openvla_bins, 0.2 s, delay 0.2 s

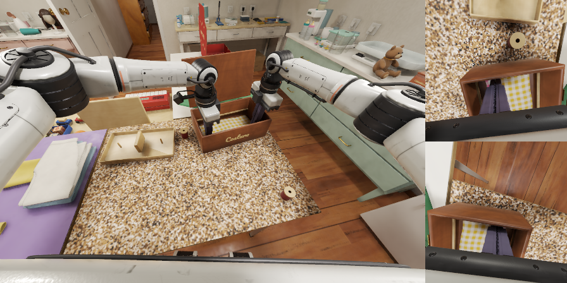R 188 -85 640, -7 62 78, 34 75 -57, 2. L -16 -30 592, 3 59 80, -34 -75 57, 2. Base. Head 1 50. Camera 479, 0 -64 -77

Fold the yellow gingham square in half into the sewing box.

128 128 128 128 128 128 46 128 128 128 128 128 128 46 128 128 128 128 128
